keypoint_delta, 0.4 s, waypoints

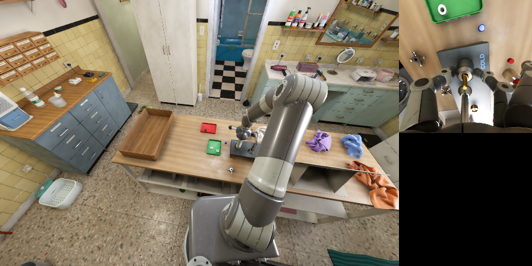R 292 811 568, 0 100 0, 42 0 91, 37, tips 0 -32 176, 30 121 160, 0 28 178, -30 121 160. Base. Camera 924, 0 77 63, 100 0 0

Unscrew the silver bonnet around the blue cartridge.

R500499499541500515459500487t500514496i500487509m500480493r500488509 B500500500
